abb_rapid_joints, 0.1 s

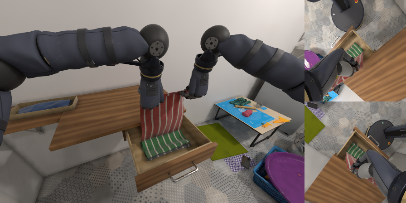R joints 110 37 -82 90 99 -98 -148, 584 -157 985, 71 30 -64, -59 -25 -77, 0, tips 13 40 124, 21 49 125, 4 49 126, -13 48 122, -28 49 109. L joints 123 16 -94 93 109 -94 -88, 505 36 986, 74 21 -64, 62 17 77, 0, tips 14 -42 124, 22 -49 125, 3 -46 125, -12 -47 121, -28 -49 110. Torso joints 488. Base. Head 0 33. Camera 139 0 1219, 84 0 -54, 0 -100 0
T_ROB_R: MoveAbsJ [109.8,37.3,-82.3,90.4,99.5,-98.0,-147.7], vmax, fine, tool0;
T_ROB_R: g_MoveTo 0.0;
T_ROB_R: Set_thumb [13.4,40.4,124.4];
T_ROB_R: Set_index [21.4,48.8,125.2];
T_ROB_R: Set_middle [4.5,48.7,126.1];
T_ROB_R: Set_ring [-12.6,47.7,122.0];
T_ROB_R: Set_little [-28.0,49.3,109.5];
T_ROB_L: MoveAbsJ [122.9,15.8,-94.3,92.7,108.7,-94.1,-88.3], vmax, fine, tool0;
T_ROB_L: g_MoveTo 0.0;
T_ROB_L: Set_thumb [13.7,-42.4,124.0];
T_ROB_L: Set_index [21.6,-49.0,125.3];
T_ROB_L: Set_middle [2.6,-46.5,125.5];
T_ROB_L: Set_ring [-12.5,-47.2,121.2];
T_ROB_L: Set_little [-27.7,-49.0,109.6];
Set_torso [487.5];
Set_base [0.0,0.0,0.0];
Set_head [0.1,33.0];

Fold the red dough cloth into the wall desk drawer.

T_ROB_R: MoveAbsJ [109.2,38.8,-82.3,93.2,99.9,-98.4,-146.5], vmax, fine, tool0;
T_ROB_R: Set_thumb [20.1,75.8,105.4];
T_ROB_R: Set_index [18.9,29.3,115.4];
T_ROB_R: Set_middle [4.9,37.4,120.0];
T_ROB_R: Set_ring [-12.5,48.0,121.8];
T_ROB_R: Set_little [-27.8,49.7,109.4];
T_ROB_L: MoveAbsJ [122.2,15.9,-93.9,94.7,109.2,-93.5,-86.4], vmax, fine, tool0;
T_ROB_L: Set_thumb [19.6,-76.3,105.2];
T_ROB_L: Set_index [18.5,-28.7,114.9];
T_ROB_L: Set_middle [5.5,-37.4,119.3];
T_ROB_L: Set_ring [-12.4,-47.6,121.1];
T_ROB_L: Set_little [-27.7,-48.9,109.6];
